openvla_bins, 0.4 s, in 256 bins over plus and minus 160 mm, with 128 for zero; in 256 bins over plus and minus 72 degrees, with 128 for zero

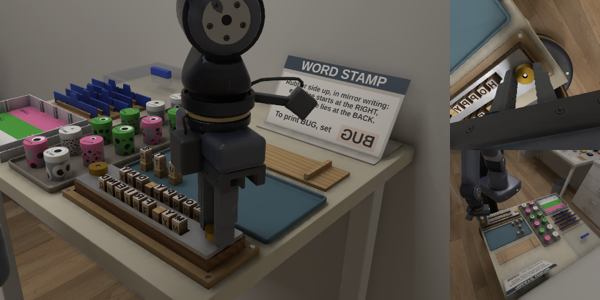R -9 82 513, -1 91 42, 45 38 -81, 25. Base. Camera 333, 1 -91 -41

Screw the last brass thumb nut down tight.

128 128 128 129 118 123 80 128 128 128
